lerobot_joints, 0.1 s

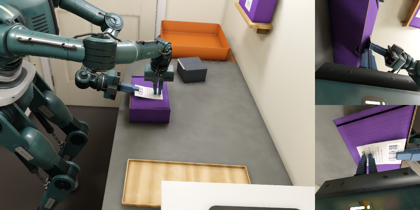R joints 90 14 -109 71 101 -65 -37, 532 -24 88, 1 15 -99, -100 -2 -1, 7. L joints 65 5 -118 103 -13 -107 26, 444 -20 88, 98 4 -21, 21 1 98, 0. Torso joints 394. Base. Camera 474 -954 738, 5 79 -61, 100 -2 7
{"right_j1.pos": 90.1, "right_j2.pos": 13.7, "right_j3.pos": -108.9, "right_j4.pos": 71.3, "right_j5.pos": 101.3, "right_j6.pos": -64.6, "right_j7.pos": -36.7, "right_grip.pos": 7, "left_j1.pos": 64.6, "left_j2.pos": 4.6, "left_j3.pos": -118.3, "left_j4.pos": 103.1, "left_j5.pos": -13.3, "left_j6.pos": -107.0, "left_j7.pos": 26.4, "left_grip.pos": 0, "t1.pos": 393.8, "forward.pos": 0.0, "left.pos": 0.0, "turn_left.pos": 0.0}

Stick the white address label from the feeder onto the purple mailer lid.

{"right_j1.pos": 89.3, "right_j2.pos": 13.6, "right_j3.pos": -108.9, "right_j4.pos": 70.7, "right_j5.pos": 100.8, "right_j6.pos": -64.0, "right_j7.pos": -37.0, "right_grip.pos": 8, "left_j1.pos": 64.6, "left_j2.pos": 4.7, "left_j3.pos": -118.3, "left_j4.pos": 103.1, "left_j5.pos": -13.2, "left_j6.pos": -106.9, "left_j7.pos": 26.5, "left_grip.pos": 0, "t1.pos": 393.8, "forward.pos": -0.2, "left.pos": 0.0, "turn_left.pos": 0.0}
